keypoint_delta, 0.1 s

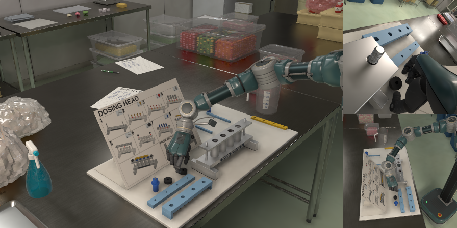R 31 829 1176, 1 100 -2, -39 -1 -92, 27, tips 16 18 107, 16 76 107, 6 44 75, -10 40 66, -21 39 60. Base. Camera 861, -1 45 89, 100 1 0

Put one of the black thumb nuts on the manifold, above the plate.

R500507499499500500499500500t500500500i500500500m500500500r500500500l500500500 B500500500
